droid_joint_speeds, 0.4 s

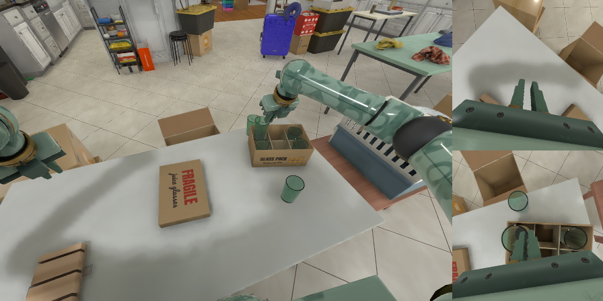R joints 78 44 -67 84 92 -93 -120, 632 -283 948, 37 4 -93, 8 -100 -1, 5. L joints 75 64 -64 116 98 -118 -59, 504 361 982, 33 23 -91, 57 -82 0, 14. Torso joints 307. Base. Head -12 47. Camera 156 -17 1342, 66 -14 -74, -21 -98 0

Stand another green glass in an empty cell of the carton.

[-0.20, -0.04, -0.02, -0.08, -0.22, 0.26, -0.12, 1.00, 0.00, 0.00, 0.00, 0.00, 0.00, 0.00, 0.00, 0.87, 0.000, 0.000, 0.000, 0.000, 0.00, 0.00]
